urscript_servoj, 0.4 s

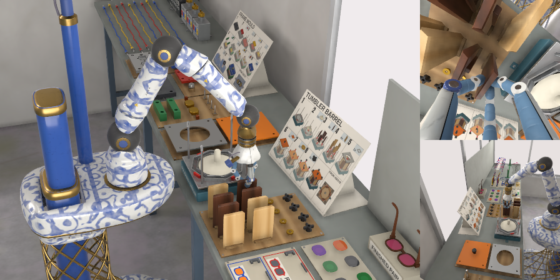R joints 15 21 -11 115 6 45 -119, 430 -168 123, 0 0 -100, 0 100 0, 10, tips 0 -18 146, 7 5 146, -11 6 146. Torso joints 540. Base. Camera -224 -1748 1349, 27 80 -53, 95 -32 0
servoj([0.2608, 0.3607, -0.1965, 1.9999, 0.0998, 0.7901, -2.0837])
rq_move(237)
set_thumb([0.000, -0.018, 0.146])
set_index([0.007, 0.005, 0.146])
set_middle([-0.011, 0.006, 0.146])
set_torso([0.540])
set_base([0.000, 0.000, 0.0000])

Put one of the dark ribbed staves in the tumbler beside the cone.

servoj([0.2454, 0.3052, -0.2060, 1.9756, 0.0821, 0.8686, -2.0376])
rq_move(255)
set_thumb([0.000, -0.008, 0.142])
set_index([-0.001, -0.003, 0.140])
set_middle([-0.003, 0.000, 0.141])
set_base([0.000, 0.000, -0.0001])
